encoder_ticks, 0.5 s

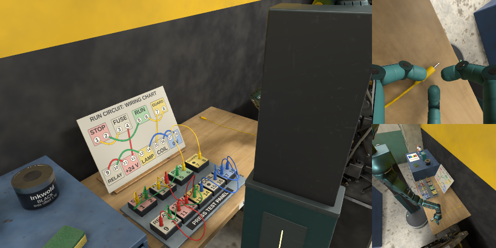R joints -43 18 62 -33 -66 -159, 415 176 26, -7 -50 -87, -92 -31 25, 24, tips 0 -21 136, 17 10 136, -18 10 136. Torso joints 820. Base. Camera -763 -89 757, 73 48 -48, 53 -85 -4
1558,2257,2754,1674,1292,244,24,0,-21,136,17,10,136,-18,10,136,820,0,0,2048

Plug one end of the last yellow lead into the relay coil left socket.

1562,2274,2671,1656,1353,280,24,0,-20,136,18,10,136,-18,11,136,820,0,0,2048
